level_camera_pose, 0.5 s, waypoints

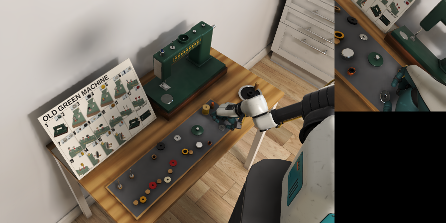R 238 1192 836, 0 100 0, -82 0 57, 20, tips 17 23 106, 17 71 108, 6 44 74, -10 40 66, -21 39 59. Base. Camera 1222, 0 80 61, 100 0 0
R559798459500600500418500557020t500500500i500500500m500500500r500500500l500500500 B500500500

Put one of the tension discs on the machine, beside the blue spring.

R560804459r500500499
